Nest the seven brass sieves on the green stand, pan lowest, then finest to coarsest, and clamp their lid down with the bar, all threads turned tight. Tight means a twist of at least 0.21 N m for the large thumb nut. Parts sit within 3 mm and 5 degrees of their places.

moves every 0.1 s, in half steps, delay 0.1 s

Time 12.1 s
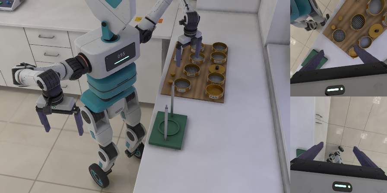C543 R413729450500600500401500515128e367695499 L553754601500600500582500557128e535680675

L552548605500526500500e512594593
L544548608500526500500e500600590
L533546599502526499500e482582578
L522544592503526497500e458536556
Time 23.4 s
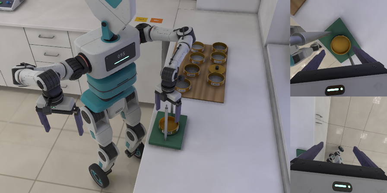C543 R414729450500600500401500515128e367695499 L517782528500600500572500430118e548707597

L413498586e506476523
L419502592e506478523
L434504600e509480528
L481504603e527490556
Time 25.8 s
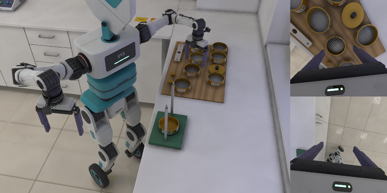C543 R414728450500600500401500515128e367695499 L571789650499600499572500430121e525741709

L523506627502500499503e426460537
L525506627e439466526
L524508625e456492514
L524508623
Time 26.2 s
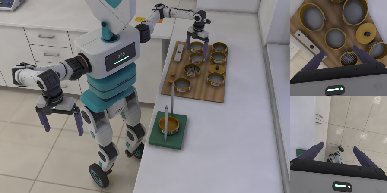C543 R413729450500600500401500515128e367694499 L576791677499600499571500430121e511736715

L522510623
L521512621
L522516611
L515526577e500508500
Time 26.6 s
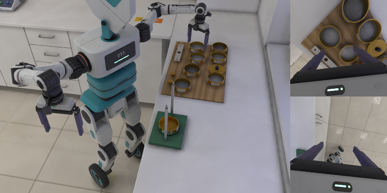C543 R414729450500600500401500515128e367694499 L581793704499600498571500430124e508735716

L508532542504500499500
L503522516
L501506504
hold
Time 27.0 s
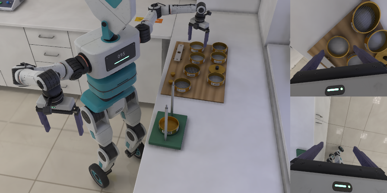C543 R414728450500600500401500515128e367694499 L583798712499600500571500430124e508736716

hold
L501518502
L501534504
L501540504
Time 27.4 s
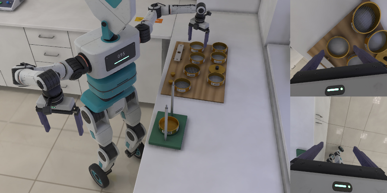C543 R414729450500600500401500515128e367694499 L583800712499600500571500430124e508737716

L501536504
L501522502
hold
hold
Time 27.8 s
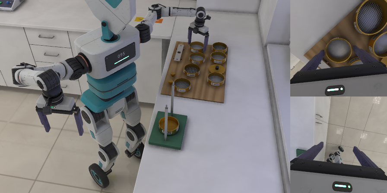C543 R414728450500600500401500515128e367694499 L583807713499600500571500430124e508738716

L500498500499500498469
hold
hold
hold
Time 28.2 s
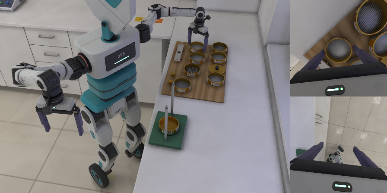C543 R414729450500600500401500515128e367694499 L583806713500600500571500430123e508738716

hold
hold
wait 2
L500478500
L499454496
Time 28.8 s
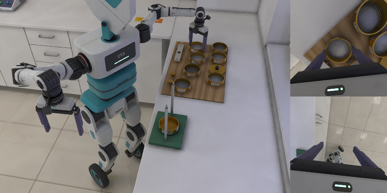C543 R414728450500600500401500515128e367694499 L583806713500600500571500430104e508737716

L495428472e500492500
L490416444
L484440413
L479474385501500502500e508476499
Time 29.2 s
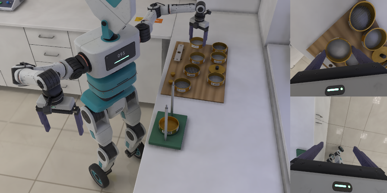C543 R414728450500600500401500515128e367694499 L581790704501600500572499430104e508735716

L477490373
L476494371
L476494371
L476494371
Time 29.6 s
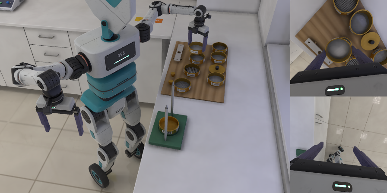C543 R414728450500600500401500515128e367694499 L576788677501600501572500430104e514732714

L476492371e564504477
L477492373
L477492373
L476492371
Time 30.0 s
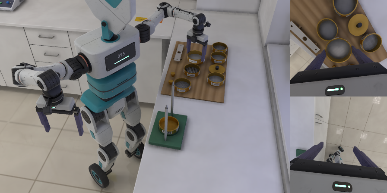C543 R414728450500600500401500515128e367694499 L570786645500600501572500430104e530731706

L474492372
L473492374
L473492374
L469492375
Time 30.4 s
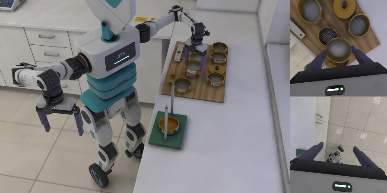C543 R414728450500600500401500515128e367694499 L565785620500600501572501430104e550731688

Re502500499 L460494379498498501500e567494396
L449494384e555488391
L429490399e541486396
L407492417
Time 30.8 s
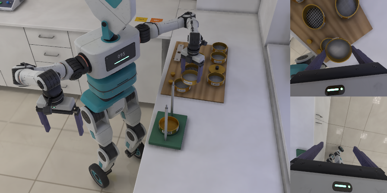C543 R414729450500600500401500515128e367694499 L552783591500600501572501431104e562729664

L396488429
L391482433
L389478433
L392478435e494470380
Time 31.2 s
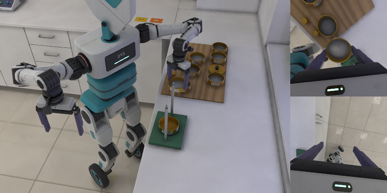C543 R414728450500600500401500515128e367694499 L529780576501600501572500431104e566726639

L392478435
L392476435
L391474433
L393474432
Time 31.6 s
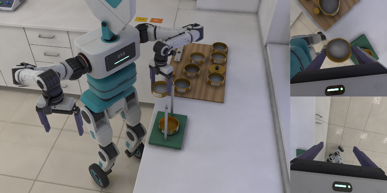C543 R414729450500600500401500515128e367694499 L508775563501600501572500431104e559719611

L405474422e436468395
L429476412e436472414
L493482408
L558488409
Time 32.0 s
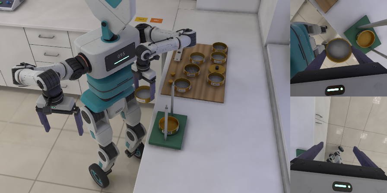C543 R413729450500600500401500515128e367695499 L491770543501600501572500431104e546714592

L600494420
L615500432
L616506438e509506510
L608514445
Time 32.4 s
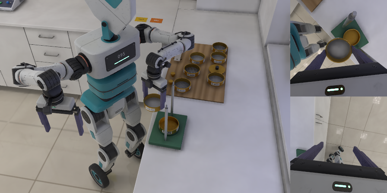C543 R414728450500600500401500515128e367694499 L513770527499600501572501431104e547716592

L575542465
L539570485
L520568496
L508552499
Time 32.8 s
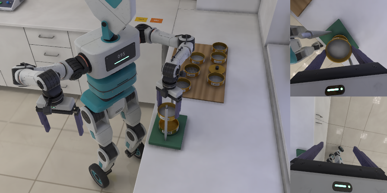C543 R414729450500600500401500515128e367694499 L522780522500600501572501431104e548723592

L503528501
hold
L500500500
hold
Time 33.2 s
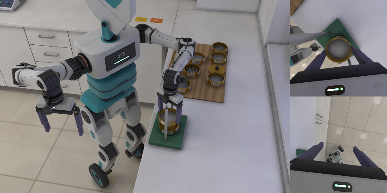C543 R414729450500600500401500515128e367694499 L523785522500600500572500431104e549725592

L500502500
L502516499
L503530501
L501534502e503510503
L500528500
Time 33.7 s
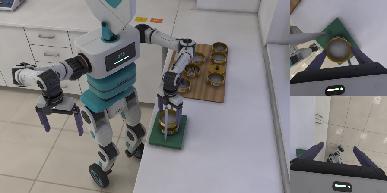C543 R414729450500600500401500515128e367694499 L523790522500600500572500431104e549728592

L500520500
L500516500
hold
L500502500
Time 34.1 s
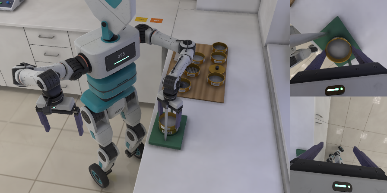C543 R414728450500600500401500515128e367694499 L523795522500600500572500431104e549729592

hold
hold
L500502500500500500514
hold
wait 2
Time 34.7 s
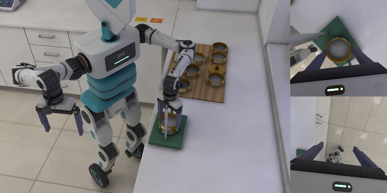C543 R414728450500600500401500515128e367695499 L523795522501600500572500431115e549729593

hold
hold
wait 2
L500478500
L500450500
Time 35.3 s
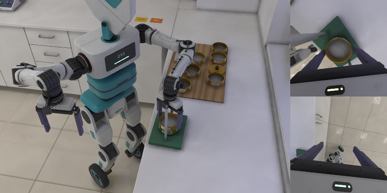C543 R414729450500600500401500515128e367695499 L523793522500600500572500431118e549728592

L500414500
L496392506
L478406535e504448518
L458438571e521464539
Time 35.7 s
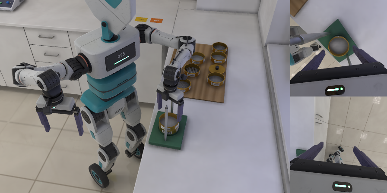C543 R414729450500600500401500515128e367695499 L522775523500600500572500431118e549718594

L445470596e528480547
L437492607
L437502616
L450504618
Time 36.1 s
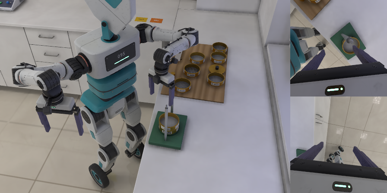C543 R414729450500600500401500515128e367694499 L510769545501600499572499431118e555716605

L495508613
L545514603
L585518579e538528616
L611520556e525526614
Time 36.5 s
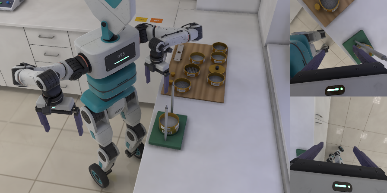C543 R414729450500600500401500515128e367694499 L513771568501600499572499431118e564720626

L621520542
L621524540
L616534546
L609542555
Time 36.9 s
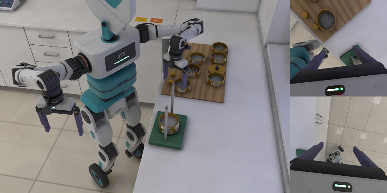C543 R414729450500600500401500515128e367694499 L539776578499600500572500431118e566726649

L594542574
L578536594501500497503
L573526604
L571518607
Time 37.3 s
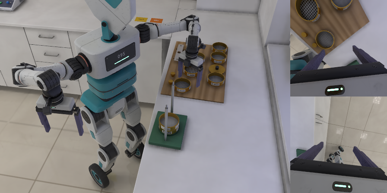C543 R414728450500600500401500515128e367694499 L559784595500600500572500431118e559731672

L573514606
L573512606
L571512607
L571512607
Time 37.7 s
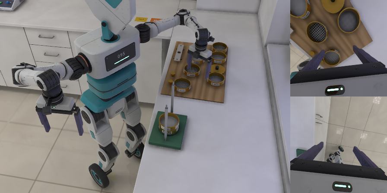C543 R414729450500600500401500515128e367694499 L577787622500600500572500431121e548731691

L573510606
L573510606e467502534
L573510606e475504525
L573510606e485502518
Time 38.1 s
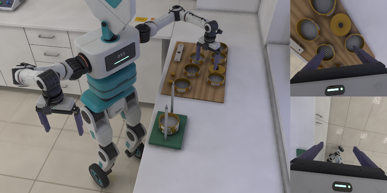C543 R414729450500600500401500515128e367695499 L593790646500600500572500431121e540731699

L573512606e492500509
L573512606502500499503e502502499
L572514603
L567520594
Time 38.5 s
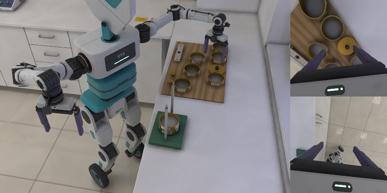C543 R414729450500600500401500515128e367695499 L609792670499600500572501431124e540732698

L547528566501500497500
L527532535
L513520513
L504506501
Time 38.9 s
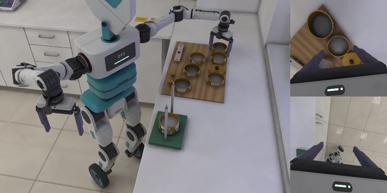C543 R414728450500600500401500515128e367695499 L616798680499600500572500431124e543732696

hold
hold
L500516500
L500534500
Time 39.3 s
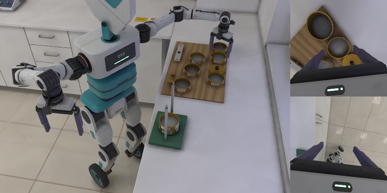C543 R414728450500600500401500515128e367694499 L616798680500600500572500431124e543732696

L500538500
L500534500
L499520498
hold
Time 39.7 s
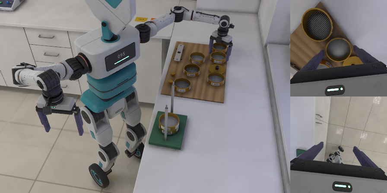C543 R414728450500600500401500515128e367694499 L616806680500600500572500431124e543732696

L500500500
L500500500500500500469
L500500500
hold
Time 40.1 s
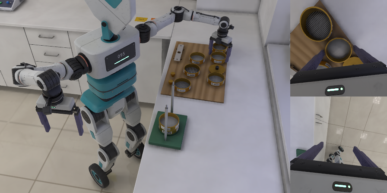C543 R414728450500600500401500515128e367694499 L616807680500600500572500431116e543732696

hold
hold
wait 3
L500478500
L497454497
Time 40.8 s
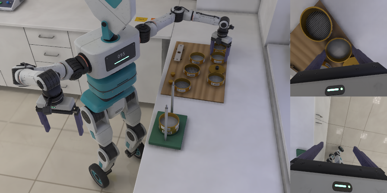C543 R414728450500600500401500515128e367695499 L616806680500600500572501431104e543732696

L485430480
L471416457
L453438429
L437474405
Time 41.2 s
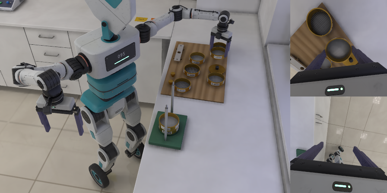C543 R414728450500600500401500515128e367694499 L611791673501600500572500431104e540731699

L429490395
L429492393
L429494393
L428494391
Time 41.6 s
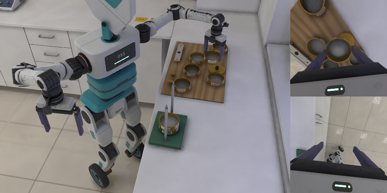C543 R414728450500600500401500515128e367694499 L596788650501600501572500431104e540731699

L428494391
L427494394
L429494393
L428494391
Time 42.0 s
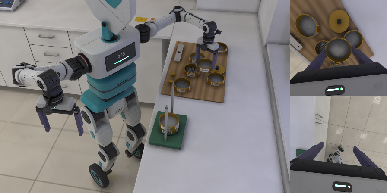C543 R414728450500600500401500515128e367694499 L581786627501600501572500431104e548731691

Re500498500 L429492393e550498435
L429490395e549492425
L431482394e548490410
L431474399e544488403
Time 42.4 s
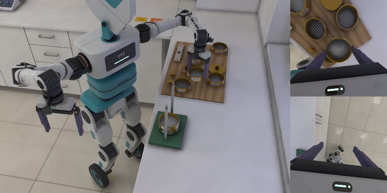C543 R414728450500600500401500515128e367694499 L565784603500600501572500431104e559730673

L438450407
L446428421
L462404447e512454429
L469388470e498426456
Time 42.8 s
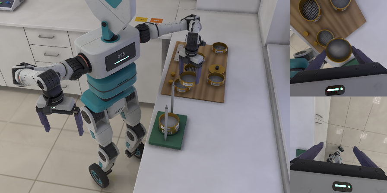C543 R414729450500600500401500515128e367694499 L551768583500600501572500431104e565723653

L455392471e487408462
L432406461e480404452
L415426452e476414441
L405442447e472428429
